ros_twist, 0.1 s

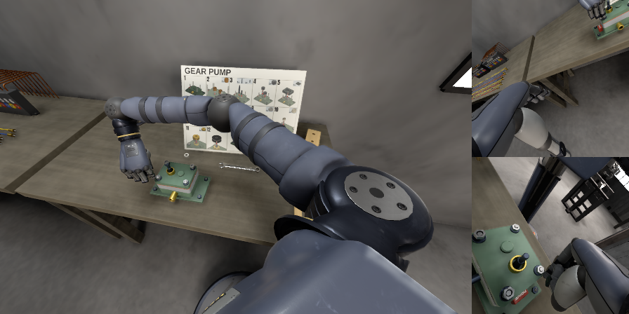R 537 -57 961, 0 0 -100, -92 39 0, 0, tips 21 44 80, 17 46 124, 6 43 74, -10 40 66, -22 38 59. L 401 401 1092, 0 0 -100, -87 50 0, 96, tips 15 12 123, 21 -106 124, 4 -106 125, -13 -107 122, -28 -104 102. Base. Head -42 48. Camera 110 -50 1418, 50 -45 -74, -67 -74 0

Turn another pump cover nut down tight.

right_twist: {linear: {x: -0.041, y: -0.094, z: -0.004}, angular: {x: 0.00, y: 0.00, z: 0.00}}
right_gripper: {position: 0.000}
right_thumb: {thumb_x: 0.000, thumb_y: 0.000, thumb_z: 0.000}
right_index: {index_x: 0.000, index_y: 0.000, index_z: 0.000}
right_middle: {middle_x: 0.000, middle_y: 0.000, middle_z: 0.000}
right_ring: {ring_x: 0.000, ring_y: 0.000, ring_z: 0.000}
right_little: {little_x: 0.000, little_y: 0.000, little_z: 0.000}
left_twist: {linear: {x: 0.000, y: 0.000, z: 0.000}, angular: {x: 0.00, y: 0.00, z: 0.00}}
left_gripper: {position: 0.096}
left_thumb: {thumb_x: 0.000, thumb_y: 0.000, thumb_z: 0.000}
left_index: {index_x: 0.000, index_y: 0.000, index_z: 0.000}
left_middle: {middle_x: 0.000, middle_y: 0.000, middle_z: 0.000}
left_ring: {ring_x: 0.000, ring_y: 0.000, ring_z: 0.000}
left_little: {little_x: 0.000, little_y: 0.000, little_z: 0.000}
cmd_vel: {linear: {x: 0.001, y: 0.000}, angular: {z: 0.02}}
head: {pan: 0.00, tilt: 0.00}
